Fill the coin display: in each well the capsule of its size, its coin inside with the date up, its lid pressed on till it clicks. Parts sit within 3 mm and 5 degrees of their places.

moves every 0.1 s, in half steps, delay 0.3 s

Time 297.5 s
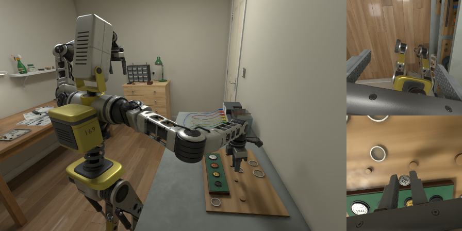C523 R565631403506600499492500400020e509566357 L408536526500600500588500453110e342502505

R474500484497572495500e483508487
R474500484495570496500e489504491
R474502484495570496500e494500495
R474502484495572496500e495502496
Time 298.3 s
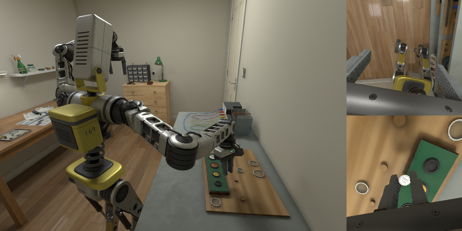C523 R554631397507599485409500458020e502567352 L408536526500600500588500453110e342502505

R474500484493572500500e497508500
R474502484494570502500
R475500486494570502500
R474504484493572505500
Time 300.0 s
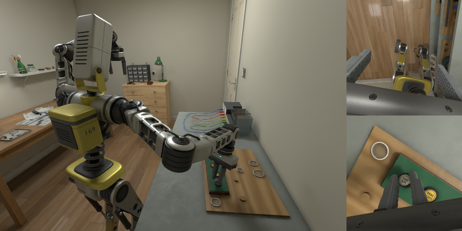C523 R540633389478596482437500578020e500568350 L408536526500600500588500453110e342502505

R507512507
R506506505
R505502504
R503502505
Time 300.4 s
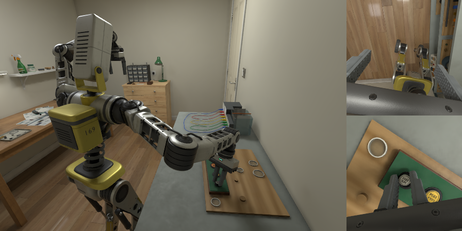C523 R541637389478596482437500578020e502567351 L408536526500600500588500453110e342502505

hold
R501500502500500500509
hold
hold
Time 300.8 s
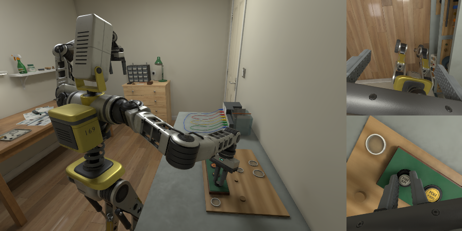C523 R542638390478596482437500578020e503567352 L408536526500600500588500453110e342502505

hold
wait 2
R502486499502490499500
R508470501502478499529
R533468511502460499500e518498514
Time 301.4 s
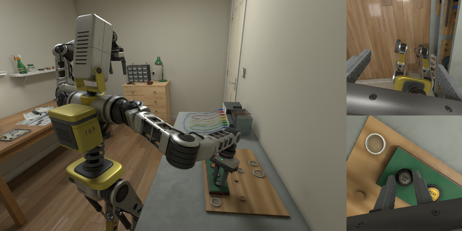C523 R542638390478596482437500578029e503567352 L408536526500600500588500453110e342502505

R560474521503444498500e531500527
R579486527505438497500
R583494529505436497500
R583498529503436498500
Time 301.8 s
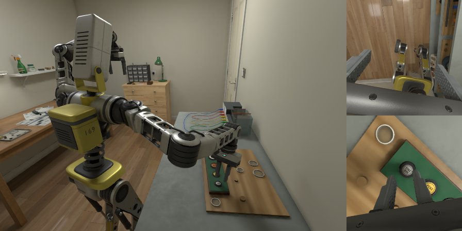C523 R547632392483596479421500562029e504567353 L408536525500600500588500453110e342502505

R583500529505436497500
R584500528506436498500
R584500528504434499500
R584500531504434499500
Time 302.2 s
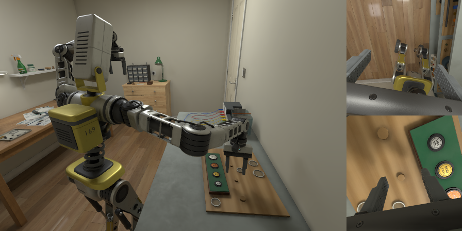C523 R567631399497598478401500513058e515564364 L408536526500600500588500453110e342502505

R583504529506436501500
R579514527506436501500
R569524524506436501500
R545532515504436502500
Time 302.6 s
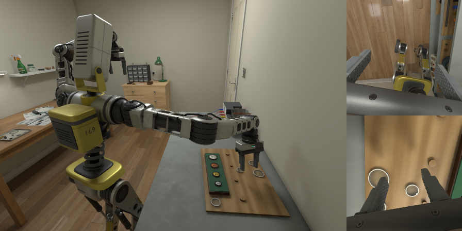C523 R583631404505598482404500472058e521562373 L408536526500600500588500453110e342502505

R522532507504440502500
R508522501503462500500
hold
R500500500500496500500
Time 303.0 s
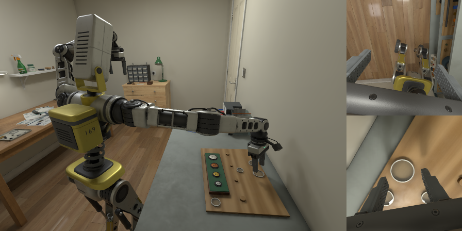C523 R595636409510599489427499431058e527562385 L408536526500600500588500453110e342502505

hold
hold
R500516500
R500530500
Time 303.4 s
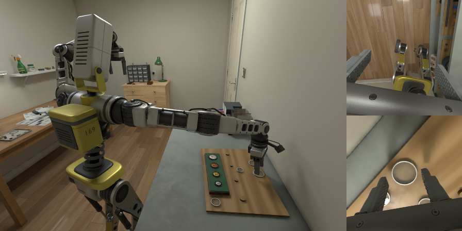C523 R596638409511599491436500423058e527562386 L408536526500600500588500453110e342502505

R500530500
R500518500
R500508500
R500504500
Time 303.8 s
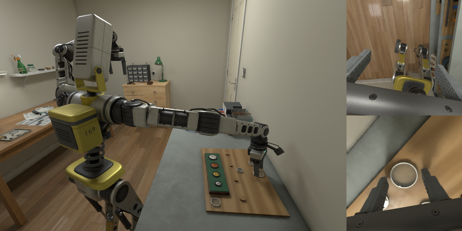C523 R596642409511599491436500423058e527563387 L408536526500600500588500453110e342502505

hold
hold
R500500500500502500479
hold
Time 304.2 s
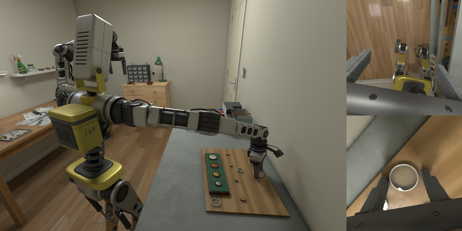C523 R596644409511599491436500423058e528564388 L408536526500600500588500453110e342502505

R500500500500500500500
hold
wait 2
R500480500
R497460502500498500500
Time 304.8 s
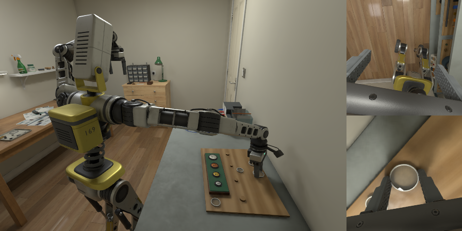C523 R596644408511599491436500423047e528564388 L408536526500600500588500453110e342502505

R483442510500496500500
R465438520500494500500
R443454534500494500500
R425480544500494500500
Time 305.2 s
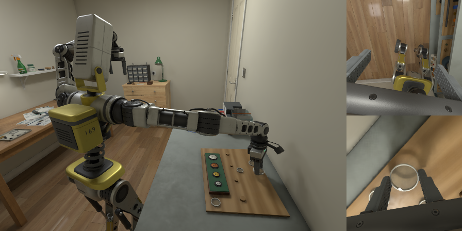C523 R594637410511599491437500422047e526562384 L408536526500600500588500453110e342502505

R416494548500494500500
R414500549501492502500e486510473 Le501500502
R413502550500492503500
R414502552501494502500
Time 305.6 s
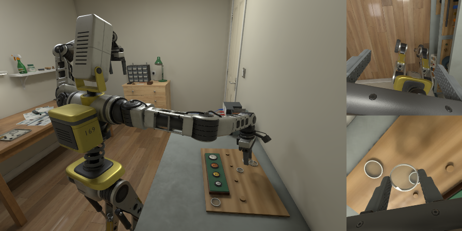C523 R582630417512599492440501420047e523562376 L408536526500600500588500453110e342502505

R416504548498494501500
R421504547500492500500
R438508537501492502500
R456512524501494502500
